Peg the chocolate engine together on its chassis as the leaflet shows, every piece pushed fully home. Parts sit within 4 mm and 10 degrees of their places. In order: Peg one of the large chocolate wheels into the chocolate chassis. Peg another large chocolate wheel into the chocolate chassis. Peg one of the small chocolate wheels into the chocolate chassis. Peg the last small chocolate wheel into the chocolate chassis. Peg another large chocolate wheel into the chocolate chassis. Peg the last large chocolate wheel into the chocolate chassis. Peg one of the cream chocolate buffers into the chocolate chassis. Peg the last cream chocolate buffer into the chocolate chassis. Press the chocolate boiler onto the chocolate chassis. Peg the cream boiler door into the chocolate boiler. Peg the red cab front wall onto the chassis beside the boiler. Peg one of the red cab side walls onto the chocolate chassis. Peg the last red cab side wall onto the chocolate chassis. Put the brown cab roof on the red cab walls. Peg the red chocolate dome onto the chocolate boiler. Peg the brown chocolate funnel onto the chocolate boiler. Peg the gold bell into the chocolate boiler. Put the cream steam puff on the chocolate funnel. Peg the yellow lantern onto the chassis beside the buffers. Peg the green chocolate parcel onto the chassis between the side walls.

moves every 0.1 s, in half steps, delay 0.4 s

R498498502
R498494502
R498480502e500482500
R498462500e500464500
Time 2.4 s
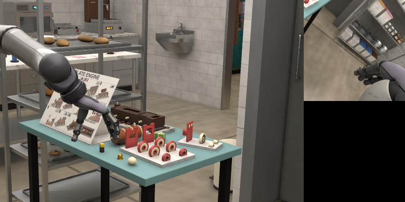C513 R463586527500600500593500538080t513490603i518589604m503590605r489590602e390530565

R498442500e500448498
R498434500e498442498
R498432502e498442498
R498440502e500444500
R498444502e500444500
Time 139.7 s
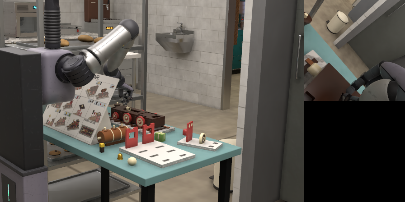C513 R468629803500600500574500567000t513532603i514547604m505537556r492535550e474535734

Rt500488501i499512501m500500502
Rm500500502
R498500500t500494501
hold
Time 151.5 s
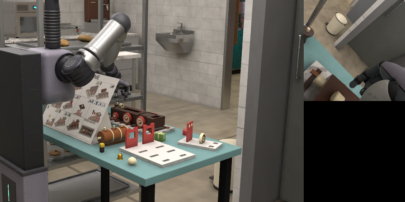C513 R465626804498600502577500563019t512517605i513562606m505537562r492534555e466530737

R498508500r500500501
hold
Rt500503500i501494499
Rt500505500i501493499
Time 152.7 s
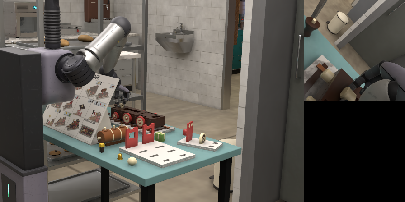C513 R465631804499600502577500563008t513523604i513553605m505537562r492534555e466533740

Rr500500498
Rm500500497r500500498
hold
Rm500500498r500500498
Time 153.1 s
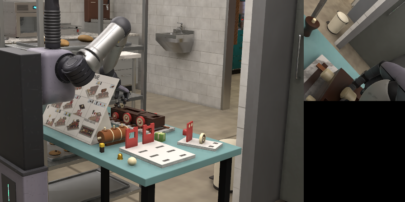C513 R465632804499600502577500563007t513525604i513553605m505537559r492534553e466533740

hold
hold
Rr500501499
R498498500
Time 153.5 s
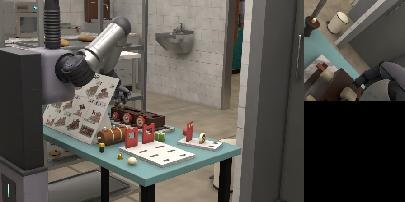C513 R465632804499600502577500563007t513525604i513553605m505537556r492534550e466533740

R498490500
R496480501
R491468504
R477462507500498500500
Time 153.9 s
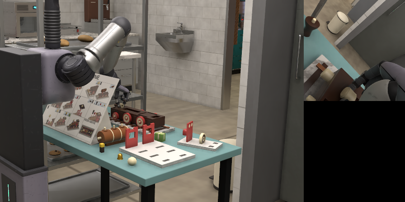C513 R465632804499600502577500563007t513525604i513553605m505537555r492535549e466533740

R445474520500492498500
R415494532498488498500e462506532
R417534532497486496500e463530550
R437568523498488498500e485556554
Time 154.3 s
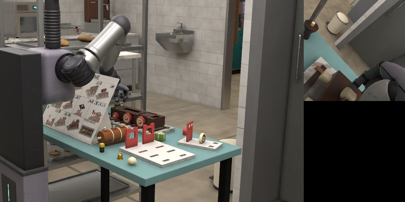C513 R463628805499600502577500564007t513525604i513553605m505537555r492535549e465531738

R466578513e505566544
R485568505e513560532
R494544501e510540518
hold
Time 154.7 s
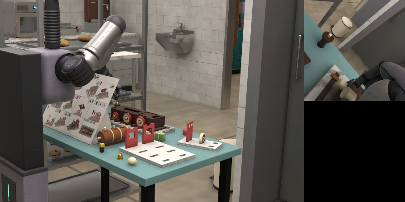C513 R451632809500600500572500569007t513525604i513553605m505537555r492535549e460534745

R498508498
hold
hold
hold
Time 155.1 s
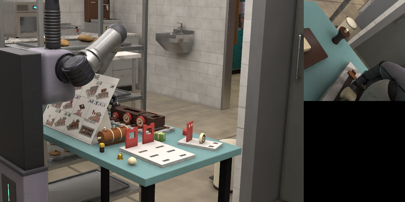C513 R450639810500600500572500570007t513525604i513553605m505537555r492535549e462541749

hold
R500498498
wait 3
R502500498
R504498497502502500500
R507498494
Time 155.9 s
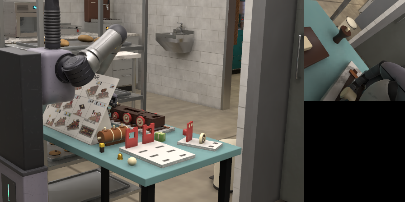C513 R450640810500600500572500570007t513525604i513553605m505537555r492535549e462542749

R507498493
R508500490
R508500490
R507498493
R503498495
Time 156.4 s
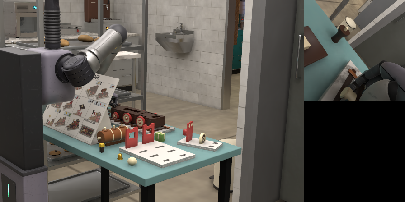C513 R451640809500600501572499569007t513525604i513553605m505537555r492535549e462541748

Rt502505499r500501499
hold
hold
hold
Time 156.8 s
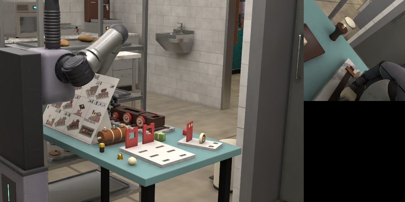C513 R452640808500600501572499569007t513525604i513553605m505537555r492535549e463541747

Rt500506499i501493498
hold
hold
hold
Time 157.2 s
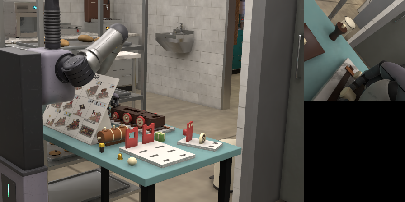C513 R452640808500600501572499569008t514524604i513552605m505537555r492536548e463541747

R500500498
R501500496
R507500493
R512500487
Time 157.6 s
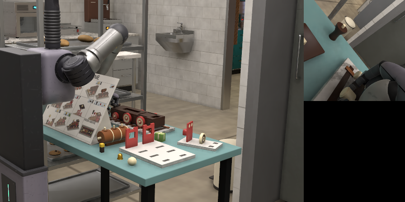C513 R452640808500600501572499569007t514524604i513552605m505537555r492536548e463541747

R512500487
Rt499505499i500495499
Rt500502500i500498500
Rt500499500i500501500
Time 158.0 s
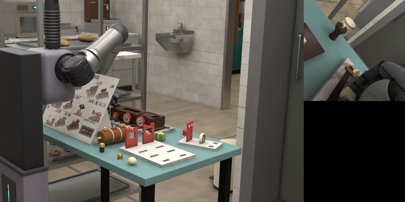C513 R453639807500600501572499569007t514524604i513552605m505537555r492536548e463540747

R500502498t500498500i500502500
R500502500t500497500i500503500
Rt500496500i500504500
Ri500505500m500499503r500499503
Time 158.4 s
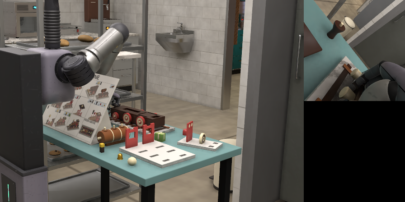C513 R454639806500600501572499569009t514523605i513553605m505537555r492536548e464540746

Rt499498500i500504500m500498504r500499504
Rt499499500m500500508r500499505
Rm500501507r500499504
Ri500501500m500502506r500499503
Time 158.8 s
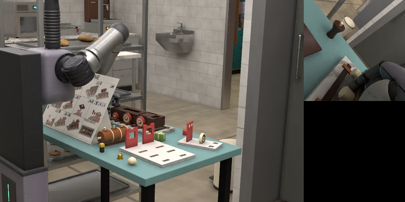C513 R454639806500600501572499569014t514520605i513557605m505536555r492536549e464540746

Rm500502505
Rm500502504r500500501
Rm500502503r500500501
hold
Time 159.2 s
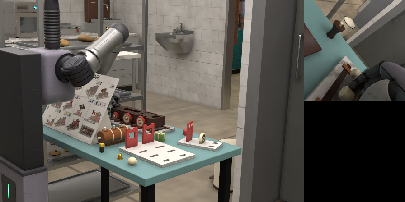C513 R454639806500600501572499569016t513519605i513560605m505536563r492534554e464540746

Rm500502502
hold
Rm500501501
hold
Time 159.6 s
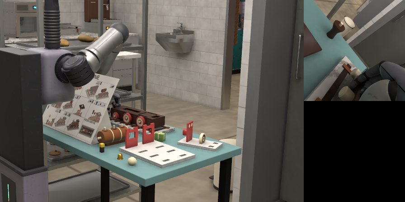C513 R454639806500600501572499569017t513519605i513561605m505537564r492534555e464540746

hold
hold
Rm500500501
hold
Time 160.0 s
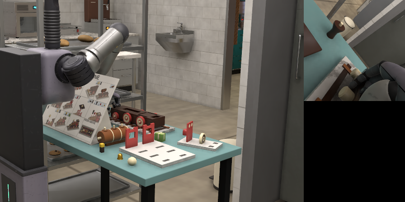C513 R454639806500600501572499569017t513519605i513561605m505537563r492534555e464540746

hold
Rm499500500
hold
hold
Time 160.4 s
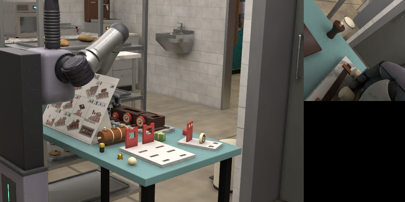C513 R454639806500600501572499569017t513519605i513561605m505537563r492534555e464540746

hold
Rm501500500
hold
hold
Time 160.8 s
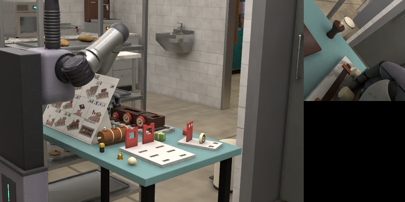C513 R454639806500600501572499569017t513519605i513561605m505537563r492534555e464540746

hold
hold
hold
Rm500500499
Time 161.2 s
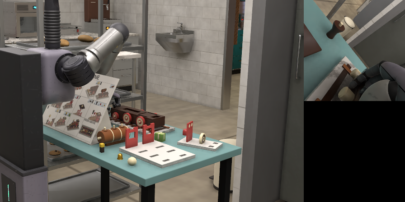C513 R454639806500600501572499569017t513519605i513561605m505537563r492534555e464540746

hold
hold
hold
Rm499499500
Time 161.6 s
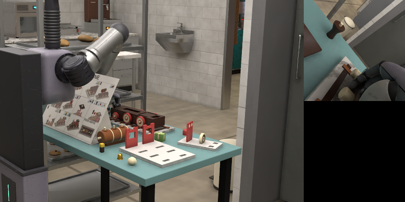C513 R454639806500600501572499569017t513519605i513561605m506537563r492534555e464540746

hold
hold
hold
hold
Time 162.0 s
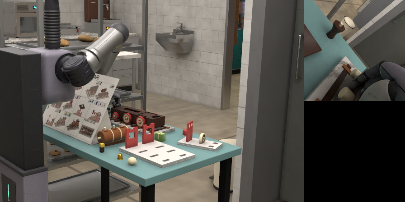C513 R454639806500600501572499569017t513519605i513561605m505537562r492534555e464540746

hold
Rm500500499
hold
Rm501500499
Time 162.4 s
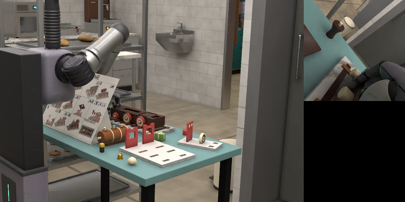C513 R454639806500600501572499569017t513519605i513561605m505536563r492534555e464540746

hold
hold
hold
Rm500499500
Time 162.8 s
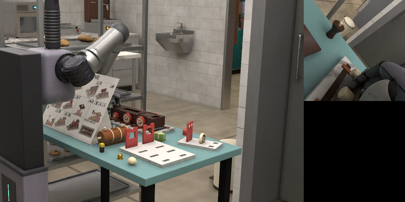C513 R454639806500600501572499569017t513519605i513561605m505537562r492534555e464540746

hold
hold
hold
hold
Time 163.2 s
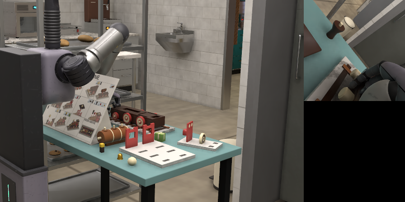C513 R454639807500600501572499569017t513519605i513561605m506537562r492534555e464540746

hold
hold
Rm499500500
hold
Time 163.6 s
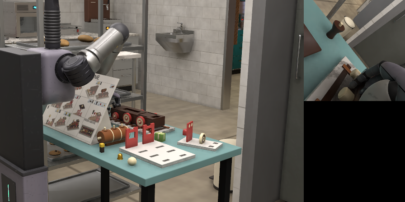C513 R454639807500600501572499569017t513519605i513561605m505536563r492534555e464540746

hold
Rm500501500
hold
hold
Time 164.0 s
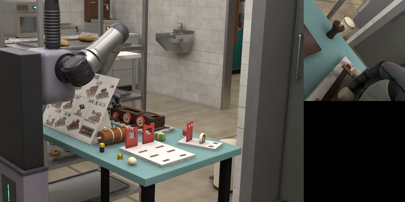C513 R454639806500600501572499569017t513519605i513561605m505536563r492534555e464540746

hold
hold
hold
Rm501500500
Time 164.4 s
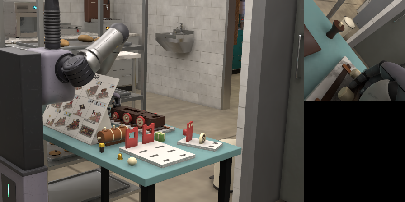C513 R454639806500600501572499569017t513519605i513561605m505537562r492534555e464540746

hold
hold
hold
hold
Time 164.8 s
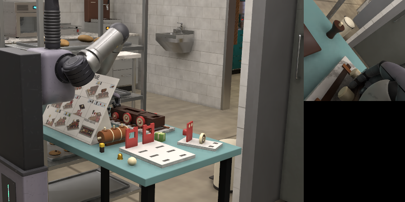C513 R454639806500600501572499569017t513519605i513561605m505537562r492534555e464540746

Rm500499500
hold
hold
Rm499500499
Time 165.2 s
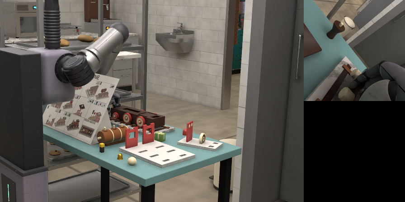C513 R454639806500600501572499569017t513519605i513561605m506537562r492534555e464540746

hold
hold
hold
hold
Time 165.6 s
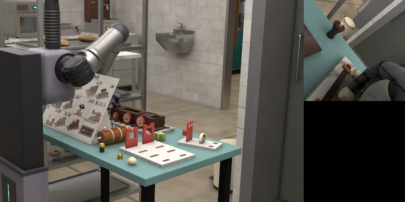C513 R454639806500600501572499569017t513519605i513561605m505536563r492534555e464540746

hold
hold
hold
hold
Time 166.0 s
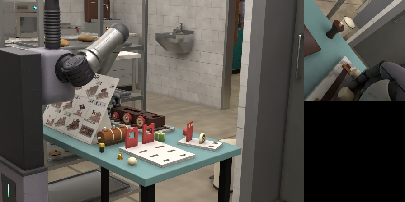C513 R454639806500600501572499569017t513519605i513561605m505537562r492534555e464540746

hold
hold
hold
Rm501499500
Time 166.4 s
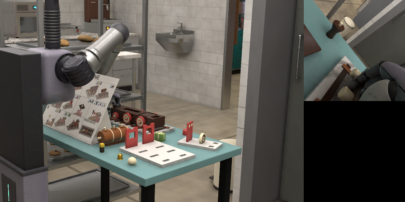C513 R454639806500600501572499569017t513519605i513561605m505537562r492534555e464540746

hold
hold
hold
hold
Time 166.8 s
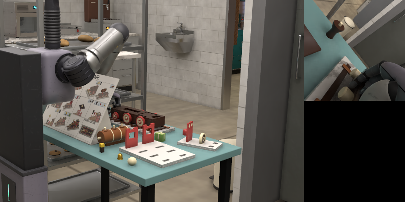C513 R454639806500600501572499569017t513519605i513561605m505537562r492534555e464540746

hold
Rm499500500
hold
hold
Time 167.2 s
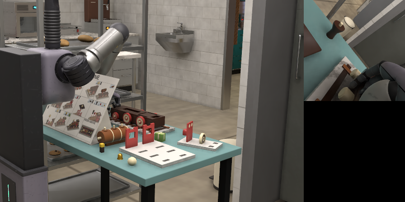C513 R454639807500600501572499569017t513519605i513561605m506536563r492534555e464540746

Rm500501500
hold
hold
hold
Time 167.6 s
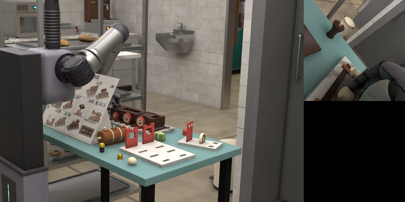C513 R454639806500600501572499569017t513519605i513561605m505536563r492534555e464540746

hold
hold
hold
hold
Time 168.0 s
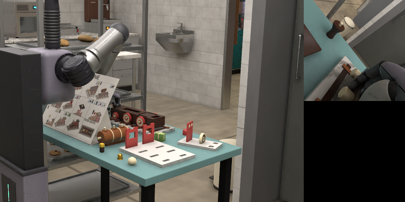C513 R454639806500600501572499569017t513519605i513561605m505537562r492534555e464540746

hold
hold
hold
hold
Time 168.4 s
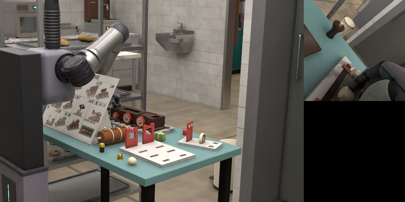C513 R454639806500600501572499569017t513519605i513561605m505537562r492534555e464540746

hold
Rm500499500
hold
hold
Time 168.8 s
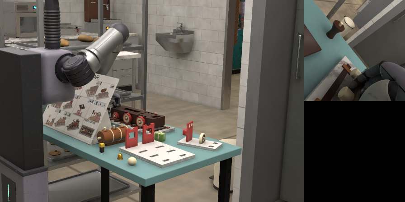C513 R454639806500600501572499569017t513519605i513561605m505537562r492534555e464540746

hold
hold
hold
hold
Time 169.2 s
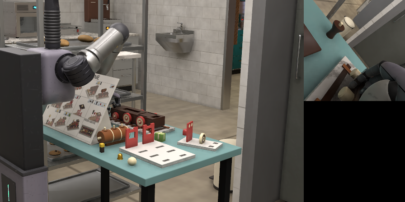C513 R454639806500600501572499569017t513519605i513561605m505536563r492534555e464540746

Rm500500499
hold
Rm500501499
hold
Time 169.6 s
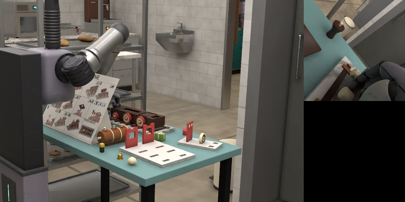C513 R454639806500600501572499569017t513519605i513561605m505536563r492534555e464540746

hold
hold
Rm500500501
hold
